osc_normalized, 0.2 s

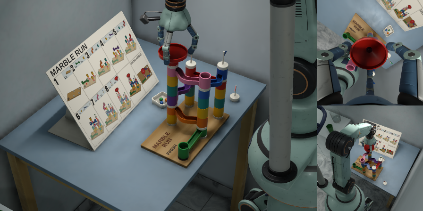R 353 52 305, 0 3 -100, 26 -96 -3, 90, tips 0 -57 146, 45 25 147, -44 24 147. Base. Camera -413 1120 1202, 47 -60 -65, -80 -61 -1

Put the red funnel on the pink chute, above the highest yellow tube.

[-0.003, -0.002, 0.036, 0.000, 0.000, 0.000, -0.57, 0.000, -0.011, 0.000, 0.027, 0.018, 0.001, -0.028, 0.017, 0.002, 0.000, 0.000, 0.000]
